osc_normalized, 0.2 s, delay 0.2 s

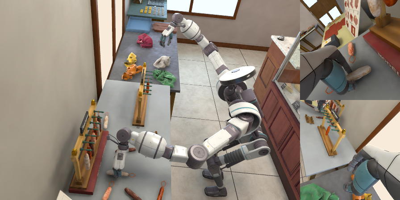R 656 -604 344, 1 0 -100, 77 64 1, 37, tips 22 29 153, 30 87 155, 6 86 154. L 904 585 29, 0 0 -100, 1 -100 0, 11, tips 22 -35 153, 24 -78 154, 9 -54 88. Base. Camera 758 1468 1332, 0 -78 -62, -100 -6 8

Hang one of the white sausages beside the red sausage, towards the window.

[0.000, 0.000, 0.000, 0.000, 0.000, 0.000, 0.38, 0.000, 0.000, 0.000, 0.000, 0.000, 0.000, 0.000, 0.000, 0.000, -0.031, -0.083, 0.110, 0.039, 0.009, -0.082, 1.00, 0.002, -0.008, -0.002, -0.001, 0.006, 0.002, 0.000, 0.000, -0.008, 0.000, 0.000, 0.000]
